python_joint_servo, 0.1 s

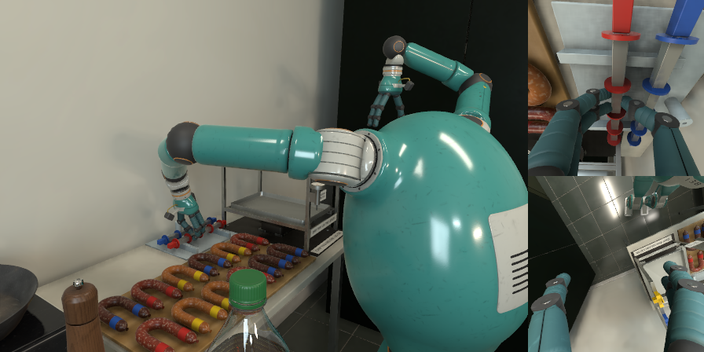R joints 123 91 -66 115 127 -111 -30, 330 -278 402, 0 0 -100, 0 100 0, 126, tips 0 -75 146, 12 74 147, -12 74 147. L joints 92 66 -99 69 -58 54 32, 587 318 40, 12 -28 -95, 93 37 0, 8, tips 0 14 145, 12 -12 146, -12 -12 146. Torso joints 462. Base. Camera -476 757 504, 81 -54 -23, -55 -83 1
right.servo_j([2.141, 1.594, -1.156, 2.011, 2.218, -1.931, -0.528])
right.gripper.move(0.126)
right.move_thumb(0.000, -0.075, 0.146)
right.move_index(0.012, 0.074, 0.147)
right.move_middle(-0.012, 0.074, 0.147)
left.servo_j([1.605, 1.144, -1.733, 1.209, -1.004, 0.936, 0.564])
left.gripper.move(0.008)
left.move_thumb(0.000, 0.014, 0.145)
left.move_index(0.012, -0.012, 0.146)
left.move_middle(-0.012, -0.012, 0.146)
torso.move(0.462)
base.move(0.000, 0.000, 0.000)

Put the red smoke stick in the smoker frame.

left.servo_j([1.614, 1.161, -1.731, 1.223, -1.005, 0.945, 0.566])
left.gripper.move(0.000)
left.move_thumb(0.000, -0.006, 0.135)
left.move_index(0.012, 0.004, 0.139)
left.move_middle(-0.012, 0.003, 0.140)
